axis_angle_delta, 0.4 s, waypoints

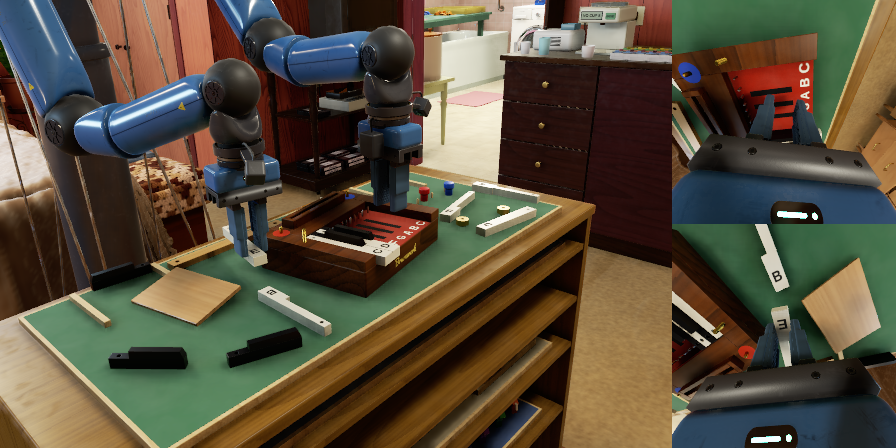R 519 -162 77, 1 0 -100, -40 -92 -1, 20. L 637 36 101, 1 -1 -100, 95 -30 1, 28. Base. Camera 1075 -719 423, -54 75 -38, 82 57 -5

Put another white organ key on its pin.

right position: 6.0 5.1 5.6; rotation: 0.05 -0.36 0.93 10.2; gripper: 0.0
left position: 0.5 4.8 0.0; rotation: 0.00 0.01 1.00 42.6
base: 0.0 0.1 0.0
